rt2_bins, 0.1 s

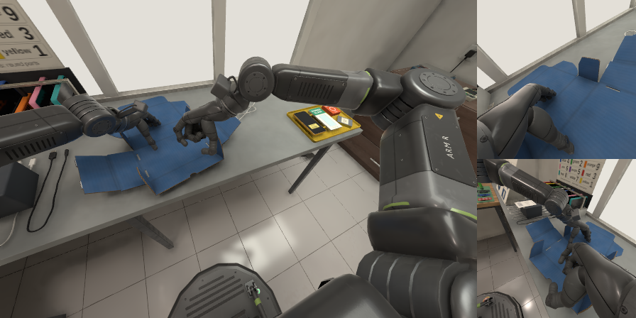R 460 -64 127, -34 32 -88, 76 65 -5, 26, tips 16 18 107, 17 75 108, 6 44 74, -10 40 66, -22 40 59. L 677 36 17, 0 -32 -95, -98 20 -7, 96, tips 15 12 123, 21 -106 124, 4 -106 125, -13 -107 121, -28 -104 102. Base. Head -24 40. Camera 184 -35 446, 53 -31 -79, -40 -91 9

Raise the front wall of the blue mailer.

0 128 128 128 128 128 128 176 129 126 134 128 133 135 127 128 137 128 128 128 128 128 128 128 128 128 128 128 128 20 128 128 128 128 128 128 128 128 128 128 128 128 128 128 128 128 128 128 128 128
